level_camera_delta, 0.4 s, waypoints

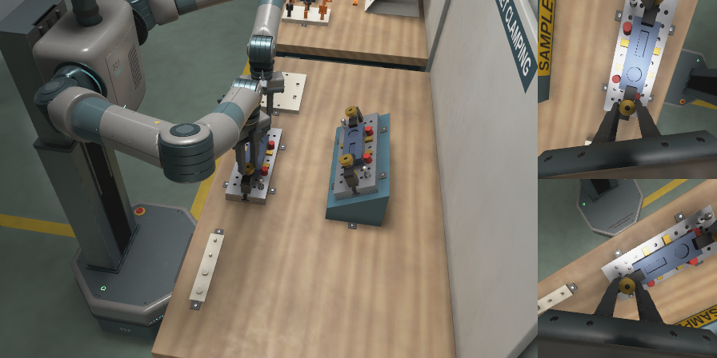R -52 984 995, 0 100 0, 75 0 66, 34. L -14 985 1207, 0 100 0, -98 0 -20, 34. Base. Camera 1936, 1 72 69, 100 -1 0

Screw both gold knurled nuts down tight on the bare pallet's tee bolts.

R500500500500498500531 L499500501500500500531 B500500500
